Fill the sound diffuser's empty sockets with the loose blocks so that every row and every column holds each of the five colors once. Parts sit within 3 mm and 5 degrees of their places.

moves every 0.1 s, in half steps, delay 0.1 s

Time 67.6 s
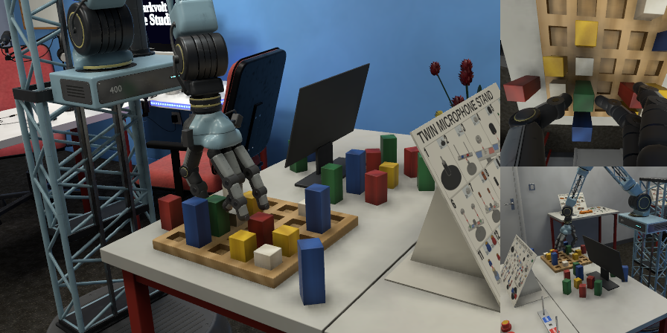C519 R474605513501600497578498437041t500467675i530596676m500531678r470595676e452434566

R507464502502498499500t500498501i500521487m500503500r500516490
R532454509502494499500t500496501i500516489m500504500r500513491
R559452515500490500500i500511491r500511492
R583460525500486500500i500506495r500509492
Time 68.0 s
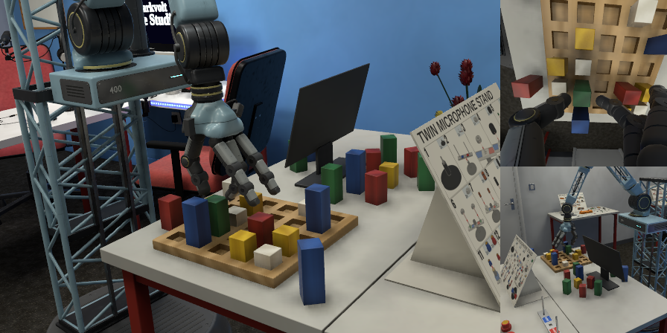C519 R477598514501600498579498439045t500465676i530618662m500533678r470615665e450431570

R595470530500482500500
R599480530501480502500i500504496r500504496
R600486534501480502500i500502498r500505496
R600488539502480499500
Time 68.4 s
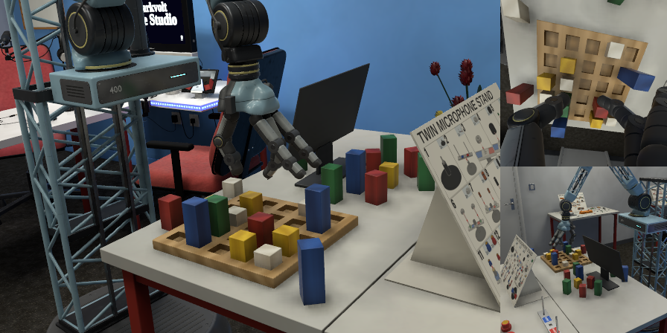C519 R496591520501600498586498449049t500463676i530624658m500535678r470619662e457429578

R598490541502480499500i500503497r500505496
R597494544500480500500r500502498
R598498545500480500500
R596496548499480498500
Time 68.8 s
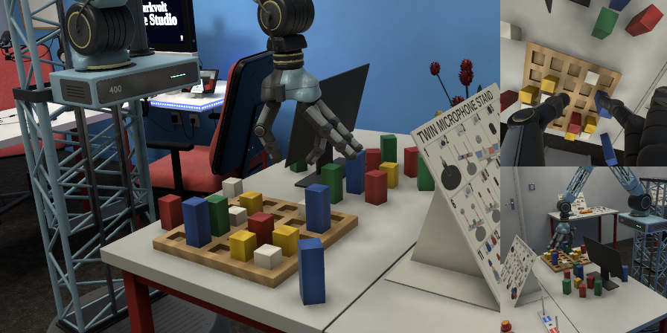C519 R518589529500600499593499463049t500463676i530622659m500535678r470624657e465432583

R593498551499480498500r500502498
R592500555502480499500e544520526
R592502555502480499500e544522526
R589504559500480500500e541522523
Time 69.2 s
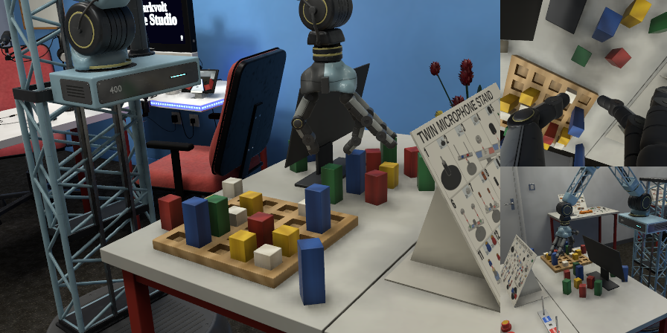C519 R538589540501600499597499478049t500463676i530622659m500535678r470623659e474436588

R586504562499480498500e539522524
R585506566499480498500e539524524
R585508566500480500500e539528524
R581510567500482500500e541530525
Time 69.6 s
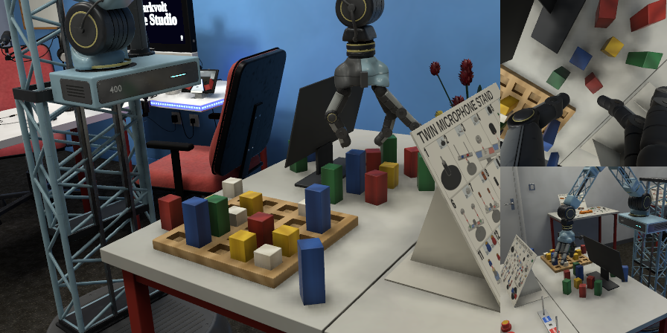C519 R557590553501600499600499493049t500463676i530622659m500535678r470623659e483441594

R578512570500482500500e540530528
R577512573500480500500e540532528
R575514573501480498500e540534529
R573520576501480498500e540536529
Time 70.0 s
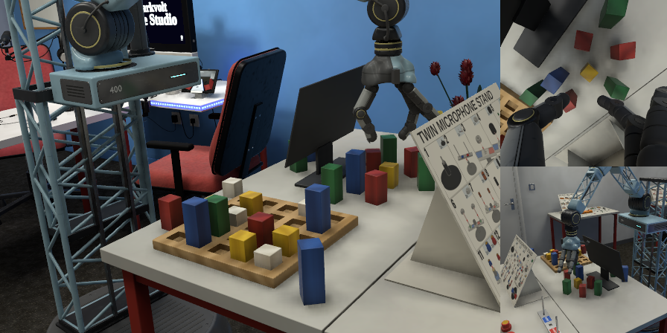C519 R574593568500600500600500507049t500463676i530622659m500535678r470623659e492448600

R570522577500482500500
R561528571500484500500
R550530560499486498500
R533530538499490498500
